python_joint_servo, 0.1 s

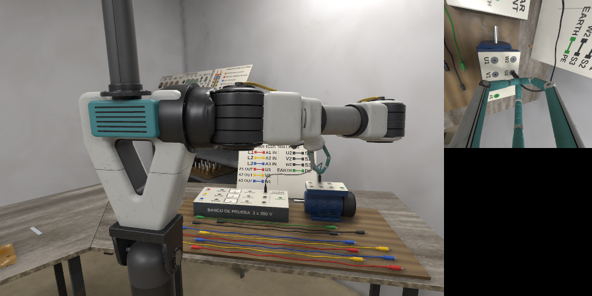R joints 83 57 -92 95 59 -72 68, 714 -424 1105, 42 -21 -88, 81 -35 47, 0, tips 0 -2 199, 3 4 201, -4 4 200. Torso joints 524. Base. Camera -462 -307 1461, 94 26 -21, 26 -97 -3
arm.servo_j([1.446, 0.994, -1.599, 1.659, 1.024, -1.260, 1.190])
arm.gripper.move(0.000)
arm.move_thumb(0.000, -0.002, 0.199)
arm.move_index(0.003, 0.004, 0.201)
arm.move_middle(-0.004, 0.004, 0.200)
torso.move(0.524)
base.move(0.000, 0.000, 0.000)

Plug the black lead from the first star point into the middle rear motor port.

arm.servo_j([1.419, 0.990, -1.607, 1.649, 1.009, -1.236, 1.199])
arm.gripper.move(0.082)
arm.move_thumb(0.000, 0.037, 0.178)
arm.move_index(-0.044, -0.026, 0.166)
arm.move_middle(0.044, -0.025, 0.166)
